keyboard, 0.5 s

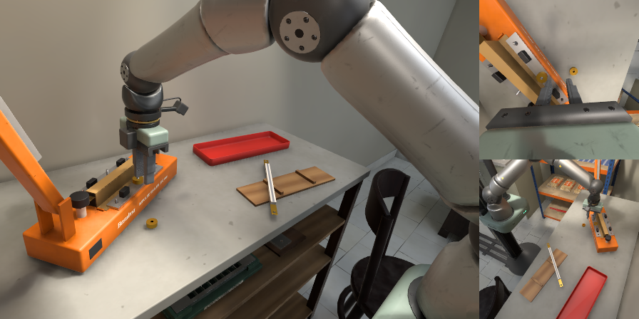R -166 354 576, 0 100 0, 73 0 -68, 28. Base. Camera 465, 6 45 89, 99 -13 0

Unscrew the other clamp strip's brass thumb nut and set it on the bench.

> a21 r7 w29 e43
